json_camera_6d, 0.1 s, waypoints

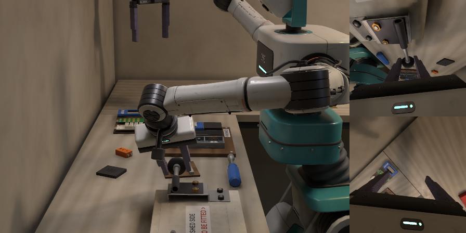R -87 -288 2011, 1 96 28, 75 -19 64, 128. L 4 121 1337, 17 58 80, -98 17 9, 44. Base. Camera 560, 0 -96 -28
{"right": {"position": [-0.087, -0.288, 2.011], "rotation": [-0.667, -0.206, 0.716, 0.745, -0.192, 0.639], "gripper": 0.128}, "left": {"position": [0.004, 0.121, 1.337], "rotation": [0.087, 0.799, -0.596, -0.982, 0.171, 0.086], "gripper": 0.044}, "base": [0.000, 0.000, 0.000]}

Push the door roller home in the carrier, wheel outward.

{"right": {"position": [-0.087, -0.288, 2.011], "rotation": [-0.667, -0.211, 0.715, 0.745, -0.185, 0.641], "gripper": 0.128}, "left": {"position": [0.004, 0.122, 1.329], "rotation": [0.088, 0.799, -0.595, -0.980, 0.176, 0.090], "gripper": 0.034}, "base": [0.000, 0.000, 0.000]}
